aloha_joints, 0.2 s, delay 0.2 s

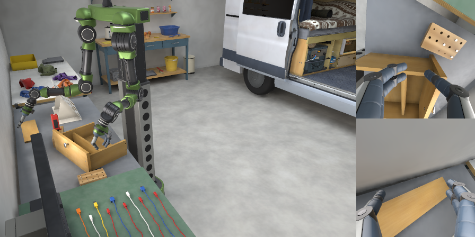R joints 23 4 90 14 -61 78, 564 -474 160, 32 -64 -70, -54 -73 42, 125, tips 0 -72 145, 12 70 146, -12 70 146. L joints 31 -20 121 28 -69 152, 373 314 177, 3 -18 -98, 100 4 2, 35, tips 0 27 145, 12 -26 146, -12 -26 146. Torso joints 750. Base. Camera 1067 1668 1045, -63 -64 -43, -71 70 -1
[0.543, -0.347, 2.112, 0.486, -1.203, 2.661, 0.28, 0.000, 0.027, 0.145, 0.012, -0.026, 0.146, -0.012, -0.026, 0.146, 0.407, 0.068, 1.573, 0.246, -1.057, 1.360, 0.99, 0.000, -0.072, 0.145, 0.012, 0.070, 0.146, -0.012, 0.070, 0.146, 0.750, 0.000, 0.000, 0.000]

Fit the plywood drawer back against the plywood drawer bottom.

[0.542, -0.347, 2.113, 0.485, -1.203, 2.661, 0.28, 0.000, 0.027, 0.145, 0.012, -0.026, 0.146, -0.012, -0.026, 0.146, 0.611, 0.160, 1.396, 0.348, -0.979, 1.873, 0.99, 0.000, -0.072, 0.145, 0.012, 0.070, 0.147, -0.012, 0.070, 0.147, 0.750, 0.000, 0.000, 0.000]
